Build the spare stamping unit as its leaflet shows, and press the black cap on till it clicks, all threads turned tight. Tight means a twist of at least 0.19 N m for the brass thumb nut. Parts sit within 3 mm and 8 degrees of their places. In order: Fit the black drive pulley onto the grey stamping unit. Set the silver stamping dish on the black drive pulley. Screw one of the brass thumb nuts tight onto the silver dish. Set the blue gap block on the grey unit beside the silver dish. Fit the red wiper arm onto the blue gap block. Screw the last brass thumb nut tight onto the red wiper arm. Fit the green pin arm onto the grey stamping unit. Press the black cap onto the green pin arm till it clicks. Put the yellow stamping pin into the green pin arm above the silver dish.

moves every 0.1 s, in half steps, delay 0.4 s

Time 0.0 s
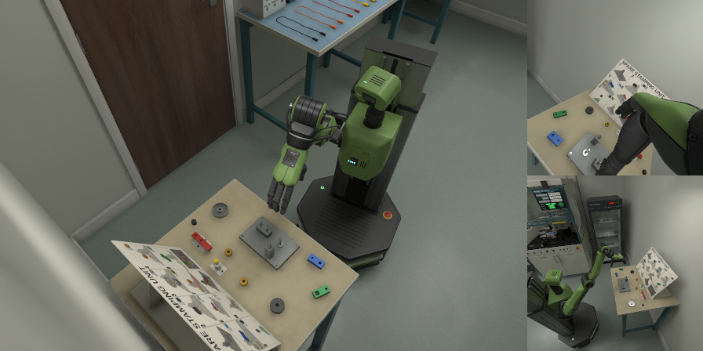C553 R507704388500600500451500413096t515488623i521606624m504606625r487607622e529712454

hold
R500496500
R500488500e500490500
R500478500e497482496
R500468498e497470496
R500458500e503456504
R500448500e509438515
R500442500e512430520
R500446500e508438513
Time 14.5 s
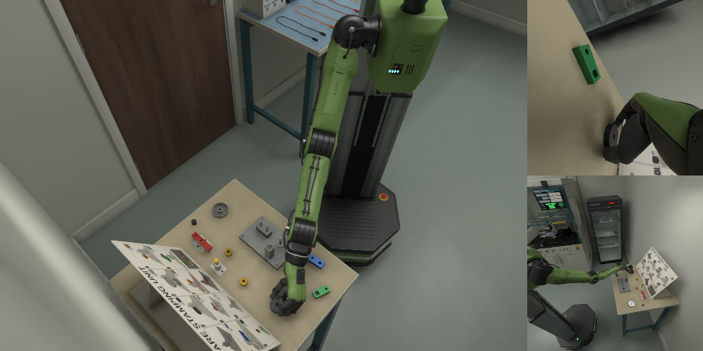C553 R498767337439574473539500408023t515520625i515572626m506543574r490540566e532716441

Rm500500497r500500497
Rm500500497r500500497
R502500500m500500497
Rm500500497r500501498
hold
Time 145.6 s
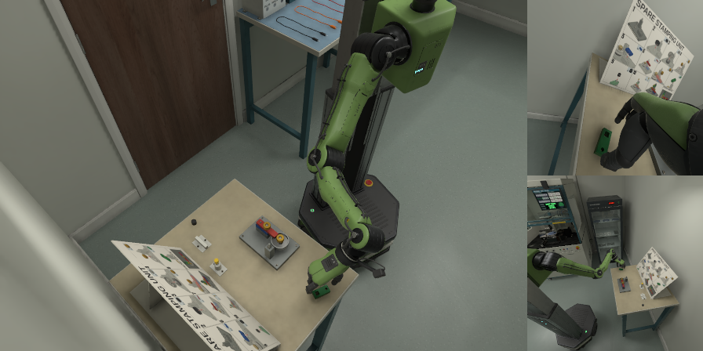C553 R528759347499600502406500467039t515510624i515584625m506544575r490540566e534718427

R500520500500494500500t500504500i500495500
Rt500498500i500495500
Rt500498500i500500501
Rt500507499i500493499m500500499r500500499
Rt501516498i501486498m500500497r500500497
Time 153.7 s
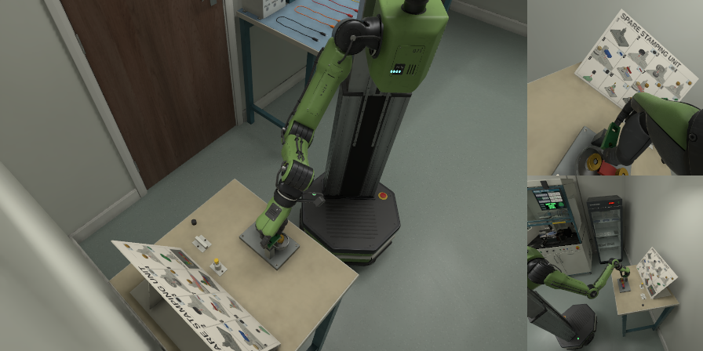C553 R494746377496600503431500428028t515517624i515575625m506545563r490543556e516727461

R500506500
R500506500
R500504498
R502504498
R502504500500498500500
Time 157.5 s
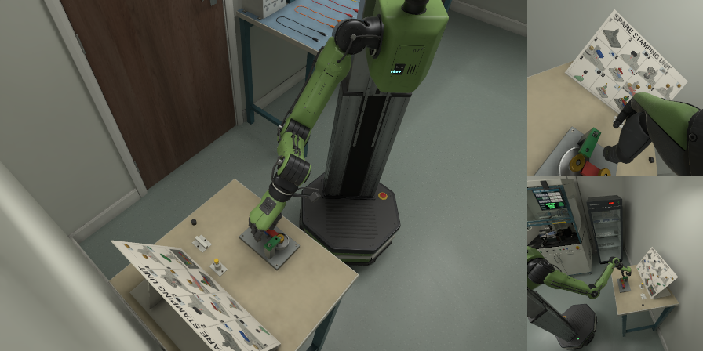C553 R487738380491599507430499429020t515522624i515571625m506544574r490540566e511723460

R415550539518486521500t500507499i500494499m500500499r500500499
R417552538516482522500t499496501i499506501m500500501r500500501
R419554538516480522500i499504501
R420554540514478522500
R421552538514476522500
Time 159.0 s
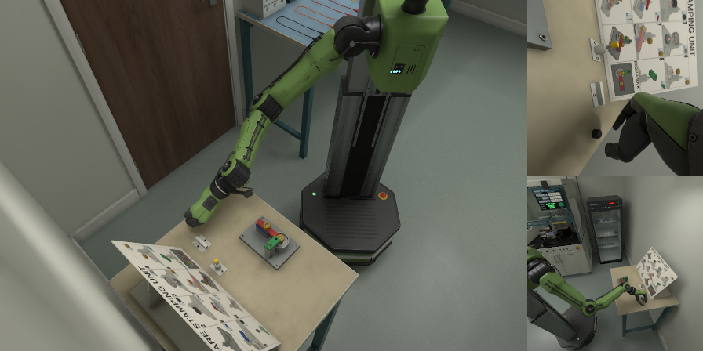C553 R430759405438574526462501408015t515526624i515568625m507544574r490540566e491717485

hold
R500518500500496500500
R500534500500490500500t500504500i500496500
R502540502500490500500i500495500
R500532502498492500500t500504500i500495500
R500520502500494500500t500503500i500495500
R500508500500498500500t500503500i501495500
Rt500503500i501494500
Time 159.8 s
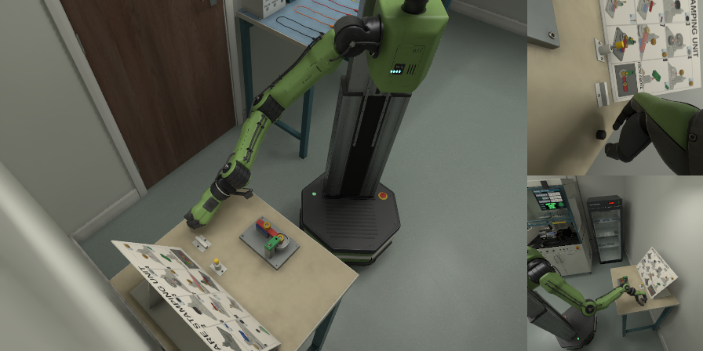C553 R430763405437574524465500407014t515526624i515567625m507544574r490540566e491718486

Rt500503500i501494500
Ri500496499
Rt501507498i501492497m500500498r500500498
Rt502513496i502488495m500500497r500500497
Rt501509497i501493497m500500497
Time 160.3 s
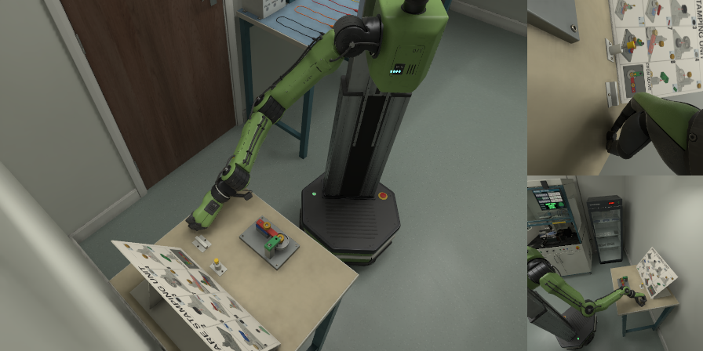C553 R430767405437574521468500405006t515531624i516560626m507544574r490540566e492719486

R504496499t501505499i501496499m500500497r500500497
R512480496500502500500m500500497r500500497
R522464488m500500497
R547452476500498500500m500500497r500501498
R569448466500490500500
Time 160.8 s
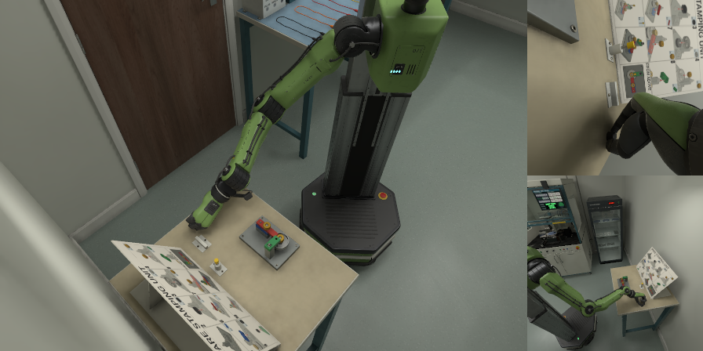C553 R430767405437574521468500405004t515532624i516558625m507544571r490540563e492719486

R584448459500484502500
R588452459500480500500t500506498i500494498m500500499r500501499
R590456458500478500500t500505498i500495498m500500498r500501498
R592458456502476500500t501506498i501494498
R594460456502476500500t501505499i501496499m500500499
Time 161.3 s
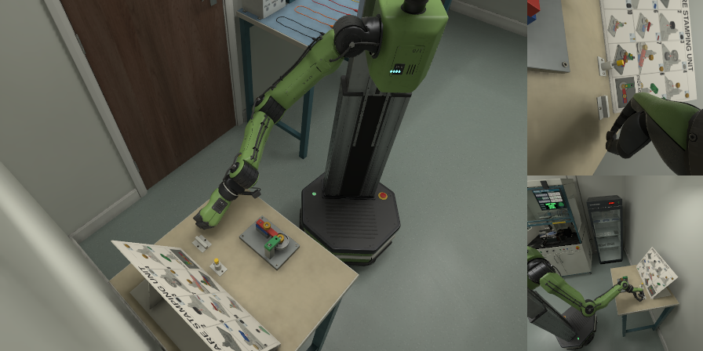C553 R437760401436574521469500405005t515531624i516559626m507544567r490541560e493719486

R594464456500474500500
R594472456500472500500m500500501r500500501
R596480455500470500500i500495498
R592490456500470500500
R584500459500472500500
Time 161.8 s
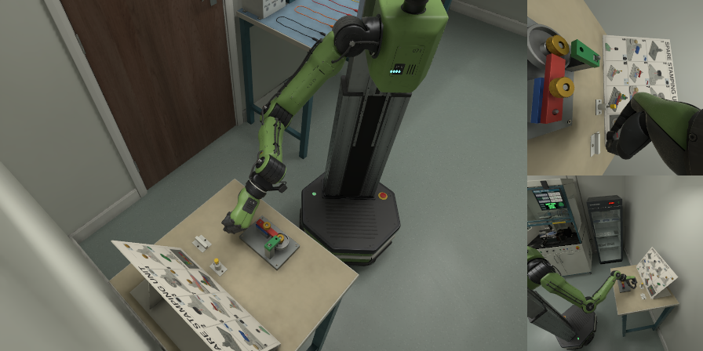C553 R463747389433574507490501401005t515531624i516559625m507544565r490542558e500725481

R566506469500478500500
R547508478500486500500
R525506490500492498500
R510504496
hold
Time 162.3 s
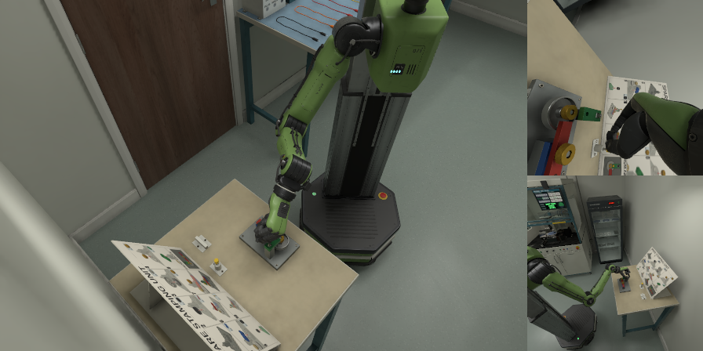C553 R486742377433573490515501401005t515531624i516559625m507544566r490542559e513731473

hold
hold
R500500500500500500500
hold
hold
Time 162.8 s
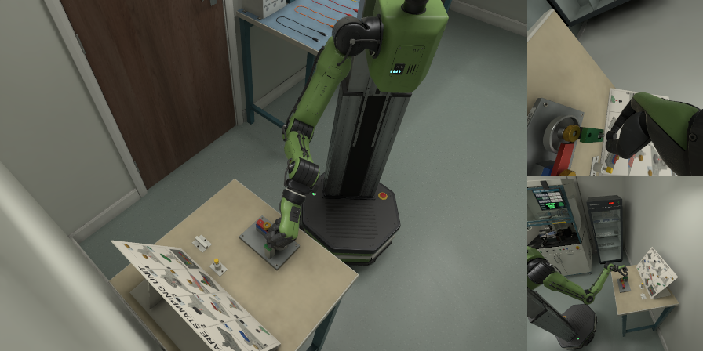C553 R492743374434574485522500402005t515531624i516559625m507544566r490542559e517733471

R500508502500498500500
R500516502500496502500
R500520502
R500518502
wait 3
Rt500502499i500498499
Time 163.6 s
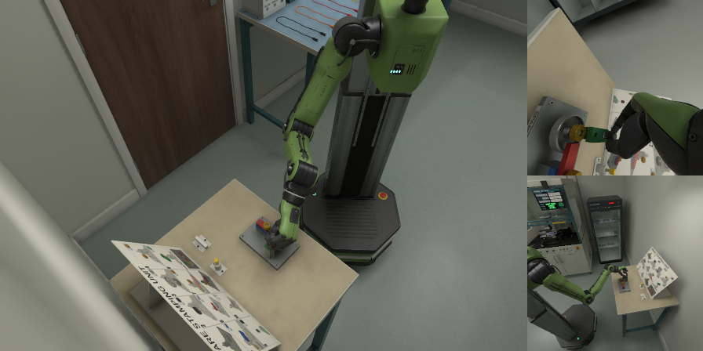C553 R492746374433573484524501403005t515531624i516559625m507544566r490542559e517733473

Rt499500500i500499500
Rt500498500i500501500
Rt500497500i500503500
Rt501496500i500504500
Rt500497500
Rt500499500i499504500m500500502r500499503
Rm500498504r500499505
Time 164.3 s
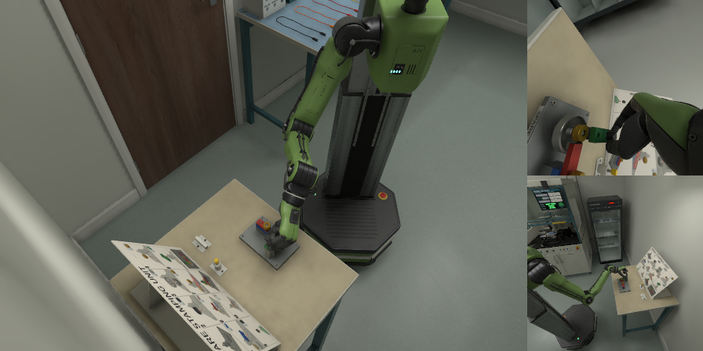C553 R492747374434573484524501403007t515530624i516560625m507544566r490542559e517734473

Rm500499504r500499505
Ri500501500m500499504r500499504
hold
Rm499500502r500499502
Rm499500502r500500501
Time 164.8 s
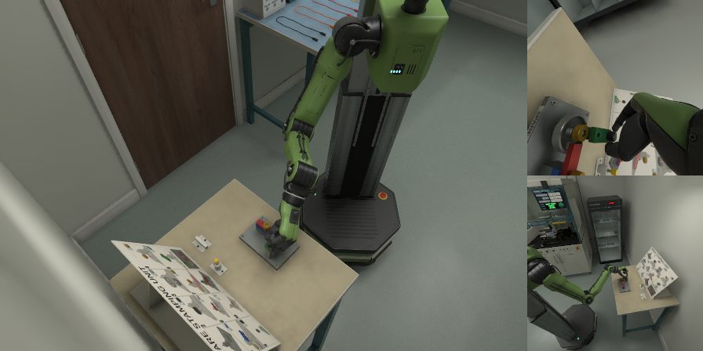C553 R492747374434573484524501403012t515527624i515565625m507543569r490541562e517734473

R500494500500502498500t500504500i500496500m500501503
R500484498501508494500m500501502
R499478496502518486500t500504500i500496500
R497482496504528477500t500503500i501495500
R495486497503536471500t500503500
R495490497501540467500t499503500i500495500
R496492499499542468500t500503500i500495500
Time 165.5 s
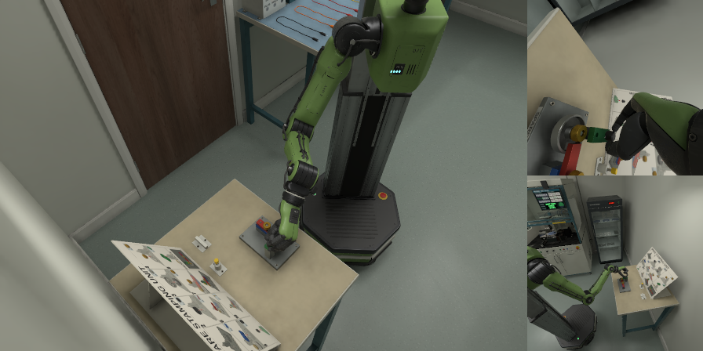C553 R492746374435574486522500402009t515530624i515564625m506543574r490540566e517733472

R496492499497542470500t500504500i500495500
R494492499495544470500t500504500i501495500
R494494499493544473500t500504500i501495500
R494494501492544475500t500504500
R494494503490542477500t500504500
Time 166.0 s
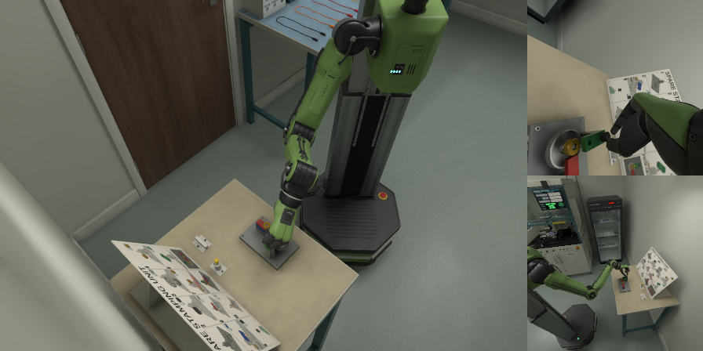C553 R492743374452587503494500400002t515534624i516558626m506543574r490540566e517729463

R494494503489536482500t500504500
R496498503492528487500t500502499i500496499
R498504502494516491500t500504498i500494498m500500498r500500498
R500514500t500504498i501494498m500500497r500500497
R500522500m500500497r500500497
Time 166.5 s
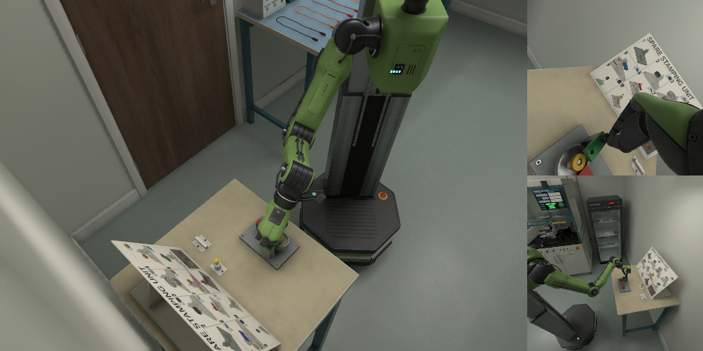C553 R492742374481598511453500412000t515539624i517552626m506543574r490540566e516725457

R500524500m500500497r500500497
R502524502t501507498i502491497r500501498
R502532502502498500500i501491497
R500534502
R498534502r500500501
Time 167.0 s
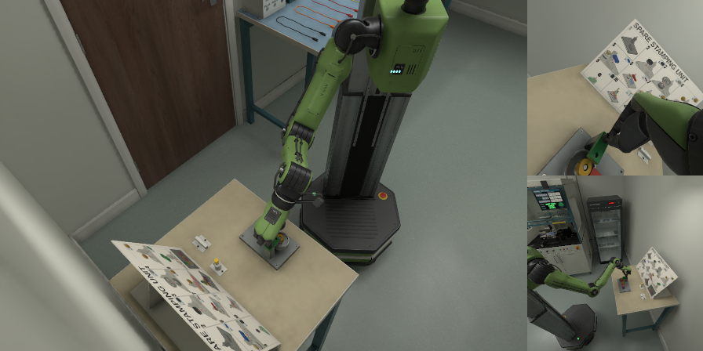C553 R492743374489599508442500419000t515540624i517551625m506544572r490540564e516725458

hold
hold
R498510502
R494490501506500501500
R475474494510492509500t502501499i501496498m500500501r500499501
R454464490511478518500t501494500i499509501m500500503r500499503
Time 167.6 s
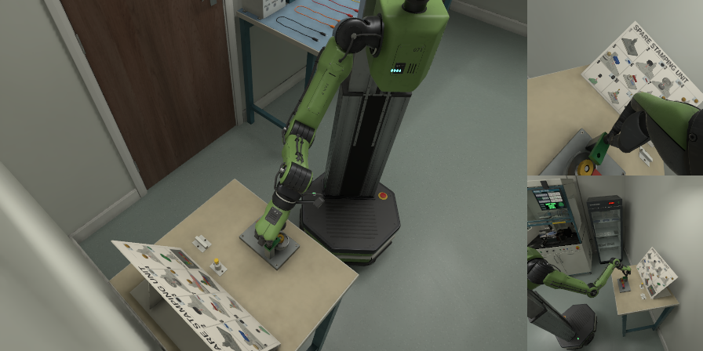C553 R492744374488599506442498418000t514541624i517551625m506544570r490541562e516725459

R435478485515466528500t500489500i498517501m500500504r500499504
R419500479516458536500t500490500i497520501
R411518477515456540500i499513499m500500502
R409528477513456540500i500504499
R416532482509460541500
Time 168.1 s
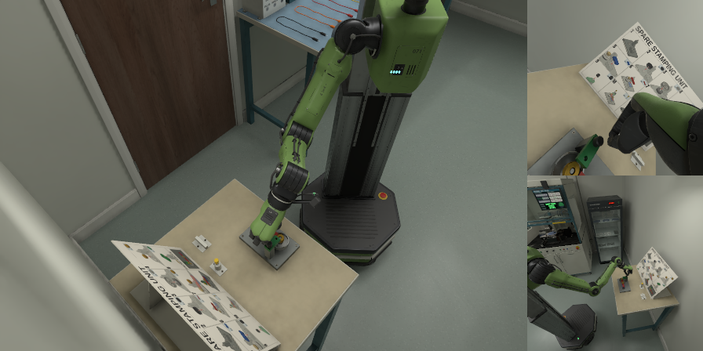C553 R487740373482598511448500415000t515538624i517550625m506543571r490540563e514722456

R424534484504464538500
R441532490501472528500
R460526493501482520500
R481512495
hold
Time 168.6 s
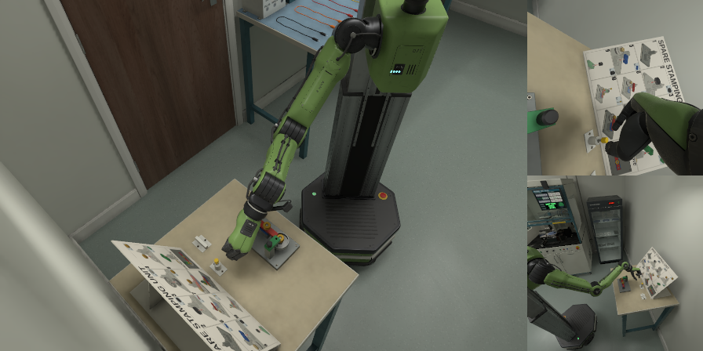C553 R465743368450586511480501402012t515528624i515567626m506543574r490540566e508718456

R502498500498500500500
hold
hold
hold
hold
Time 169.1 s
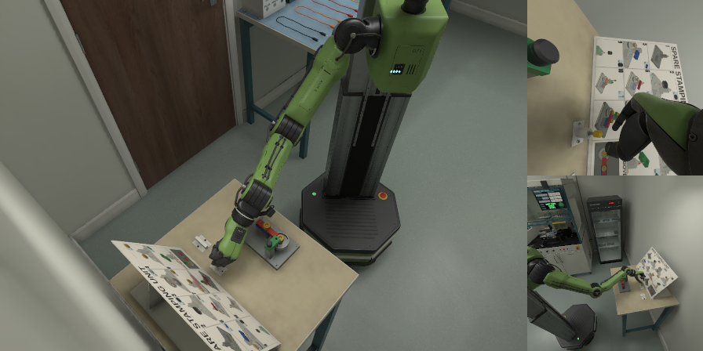C553 R453748365433574502497501400012t515527624i515566626m506543574r490540566e507718458

R500518500500498500500
R500536500500496500500t500503500i500495500
R500542502500496500500t500504500
R500534502500496500500i500494500
R500520500t500503501i500494500
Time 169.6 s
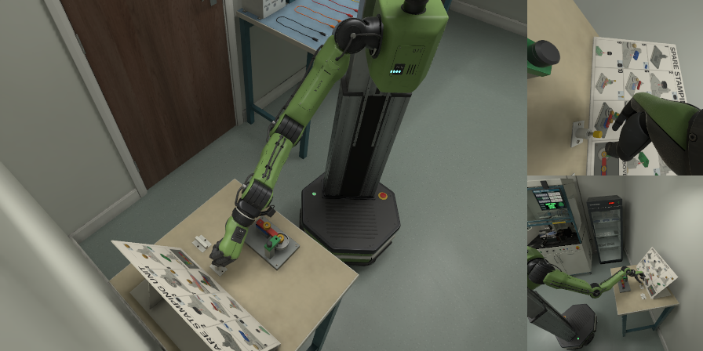C553 R454748365433574502497500400012t515527624i515566626m506543574r490540566e507718458

Rt500503500i501494500
Rt500504500i501494500
R502500500i501495500
Rt501505499i501494498m500500499r500500499
Rt501509497i502490496m500500497r500500497
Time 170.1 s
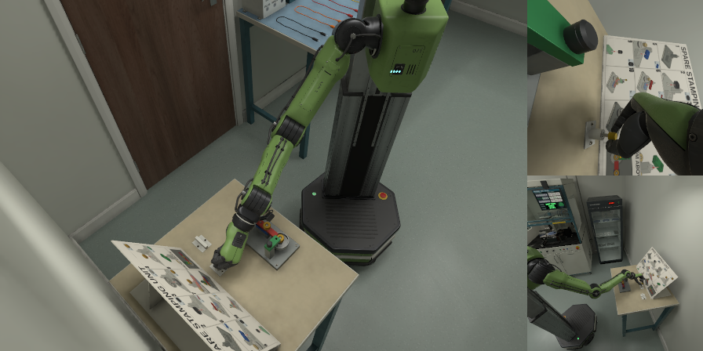C553 R453757366433574500500500400005t515532625i516559626m506543574r490540566e508720459

Rt501513496i502488495
Rm500500497r500500497
R500496500t501513496i502487495m500500497r500500497
R500474500500502500500m500500497r500500497
R502450502500504500500i502486495m500500497r500500497
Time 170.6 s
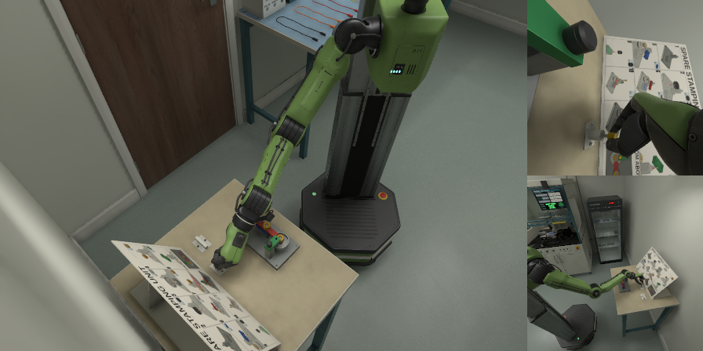C553 R454756365433574500500500400002t515533625i516556626m506544573r490540565e508720459

R515432506500504500500t501513496m500500497r500501497
R530426509m500500497
R554424517500498502500m500500497r500501498
R573426524500494502500
R586430530500492502500t502514496m500501497r500501498
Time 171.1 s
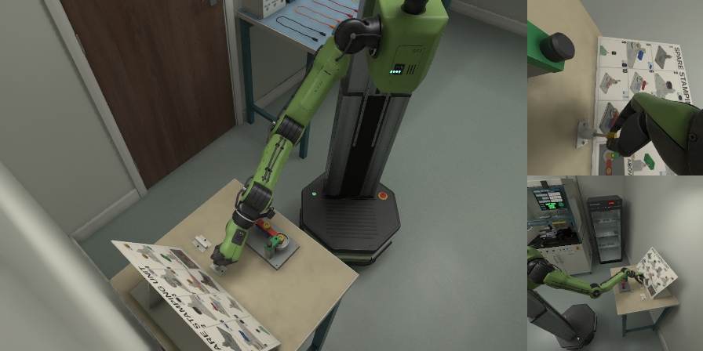C553 R454752365433574501499500400001t515534624i517556626m506544568r490540560e507719458

R594436531502488502500
R601454534502484502500
R603476535500480502500r500501499
R595512535500476502500
R582542529500476502500
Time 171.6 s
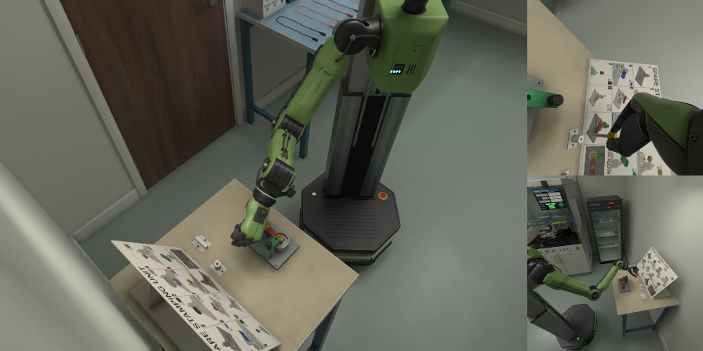C553 R471731371432573498502500400001t515534624i516556626m506544564r490542557e507722462

R558552521502480502500
R537542512500486500500
R517524505
R508510501
hold
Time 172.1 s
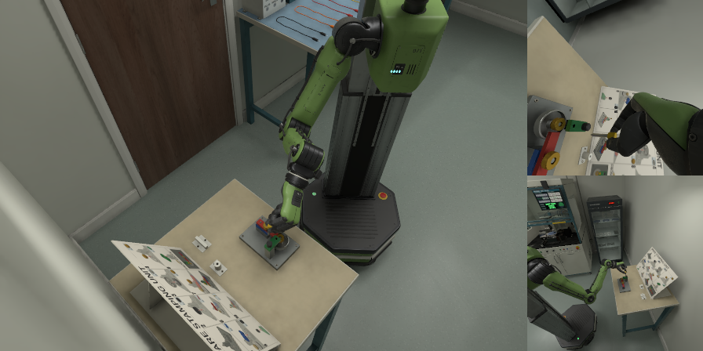C553 R494731379432572485521500402001t515534624i516556626m506545563r490543556e514731470

hold
hold
hold
hold
R500506498499504496500
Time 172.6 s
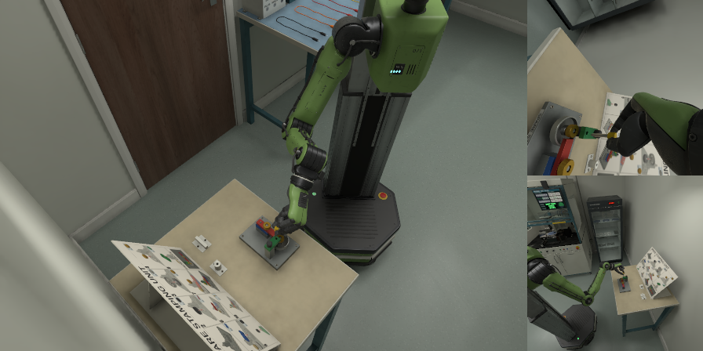C553 R498736380432571482525500403001t515534624i516556626m506545563r490543556e517734474

R498512498499506494500
R498516498
R500516500500500498500
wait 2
R500500500
hold
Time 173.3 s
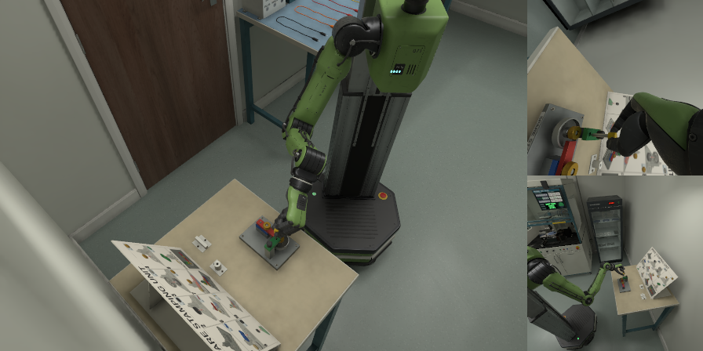C553 R497738379434573483523499403001t515534624i516556626m506545563r490543556e517734474

hold
R500506500
R500518500500498500500
R500528500
R500532500500498500500
R500530500500496500500t503513496
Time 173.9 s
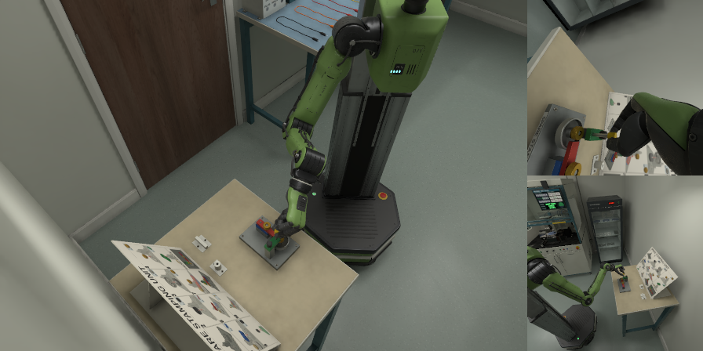C553 R497739379434574483523499403001t515534624i516556626m506545563r490543556e517734475

R500528500
R500518502
R502508502
hold
R500506500500500500500
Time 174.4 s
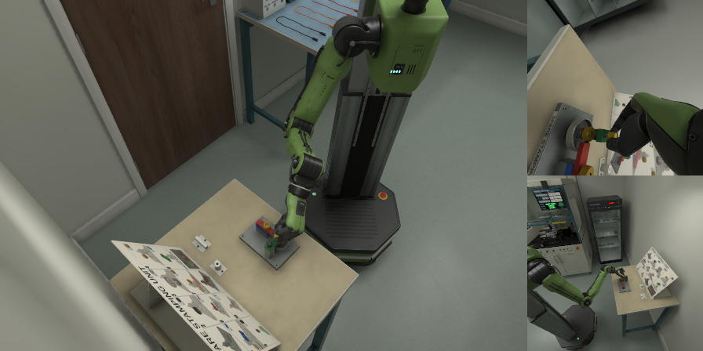C553 R497746379435574482525499403001t515534624i516556626m506545563r490543556e518736478

hold
hold
Ri502487495
Rt501506498i501494498
Rt500499500i500501500
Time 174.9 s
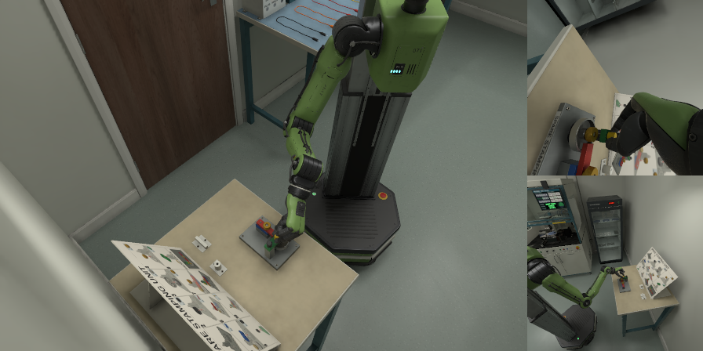C553 R497747379435573481526498404001t516534624i516556626m506545563r490543556e518736479

Rt500498500i500502500
Rt500498500i500503500
Rt500497500i499505500
Rt500496500i499509500m500499503r500499503
Ri499510500m500497504r500498506
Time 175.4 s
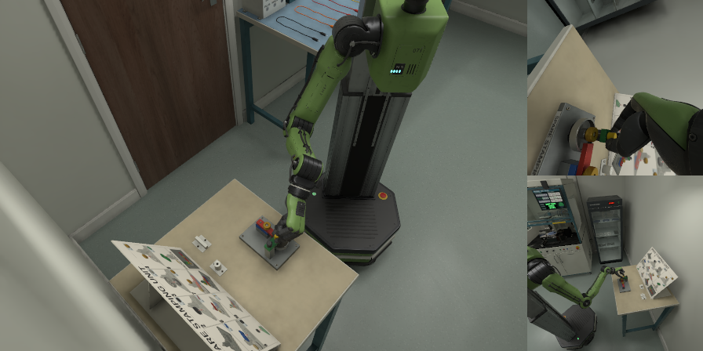C553 R497747380435573481526498404004t516532625i516556626m506545563r490543556e518736479

Rt499500500i499510501m500499507r500497507
Ri499504500m500500504r500499506
Ri500499500m500500503r500500504
Ri500497500m500500502r500500503
Rt500501500i500497500m500500502
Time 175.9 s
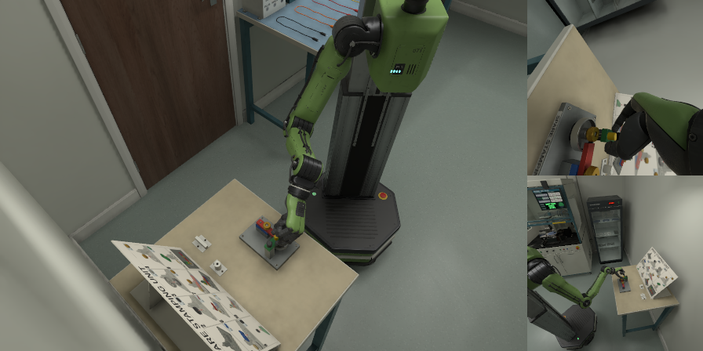C553 R497748380435574481526498403012t516527625i515565625m506543566r490541560e518736480

Rm500500502
Rm500500502
Rm500500502
R500486500500502500500m500500502
R500466498500504500500m500501502
R505450507500506500500t500491500i500508500
R512444520502506498500t500483500i500517500
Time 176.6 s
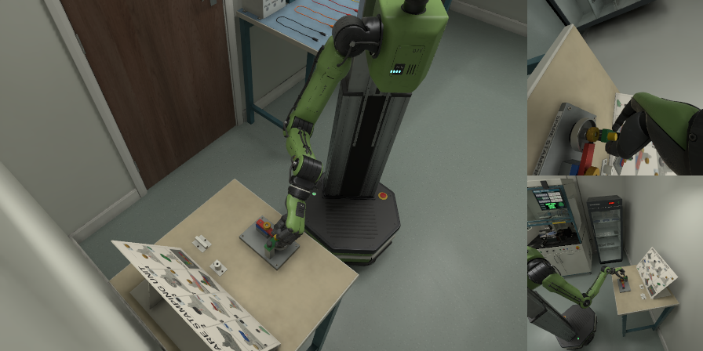C553 R497748379435574481526499403010t515529625i515565625m507543571r490540566e518736479

R519450541502506498500t500476500i500524500
R526462558501506496500t500473500i500526500
R530472572503506495500t500474498i500524498
R533474574503506493500i500516498
R532476572503506493500
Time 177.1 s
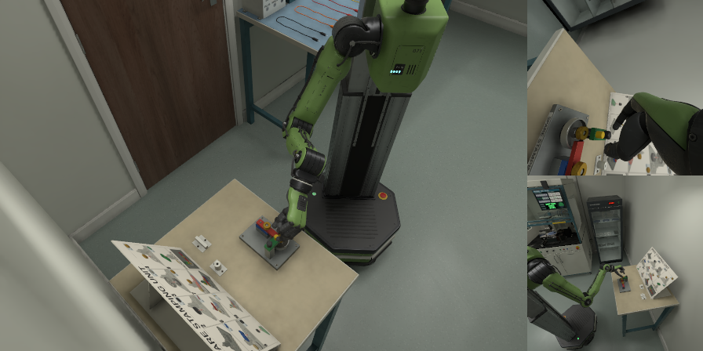C553 R498739381435574484523499403021t515522625i515572626m507543574r490540566e517735477

R532476570503506495500
R526480560503504495500
R520486545
R511492527502502498500
hold
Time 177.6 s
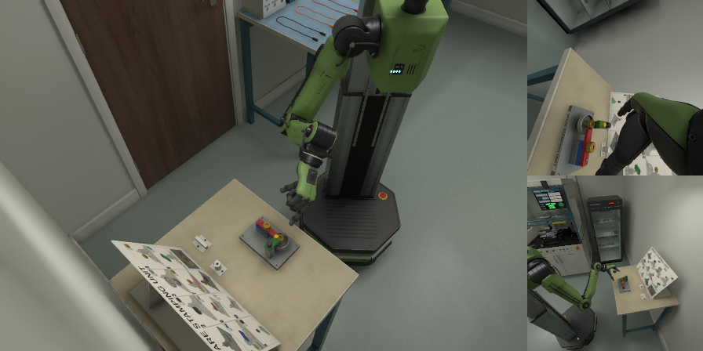C553 R506731399437577488518499402070t515489623i515605624m507543574r490540566e515736484

hold
hold
R502500500
hold
hold
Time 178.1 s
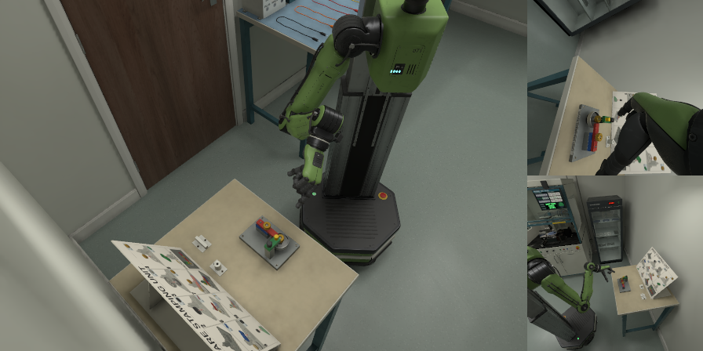C553 R511728409439579490516500401071t515488623i515605624m507543574r490540566e514736487

hold
hold
hold
hold
hold
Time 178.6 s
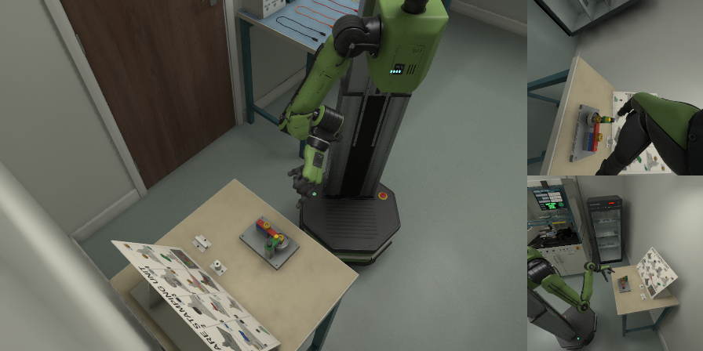C553 R511728409439579491516500401071t515488623i515605624m507543574r490540566e515736487

hold
hold
hold
hold
hold
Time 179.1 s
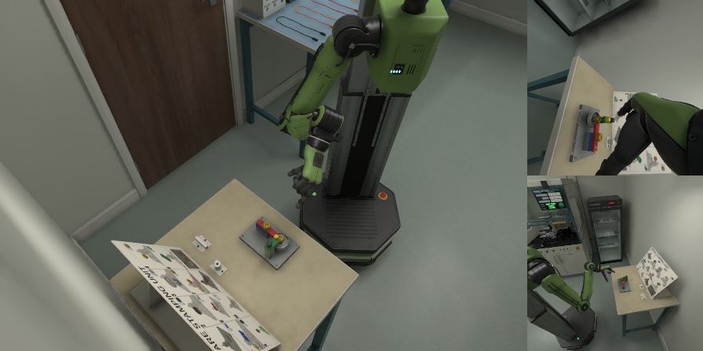C553 R511728409439579491516500401071t515488623i515605624m507543574r490540566e515736487

done
